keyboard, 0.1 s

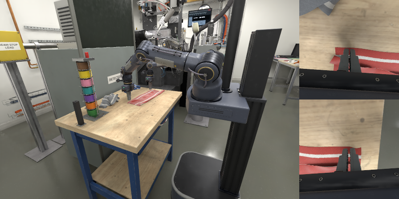R -5 401 1311, 0 100 0, 44 0 90, 5. L -177 398 1033, 0 100 0, 44 0 90, 2. Base. Camera 1247, -1 37 93, 100 3 0

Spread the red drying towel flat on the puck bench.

R> d2 r3 s1 z34 L> d2 r3 w2 z35
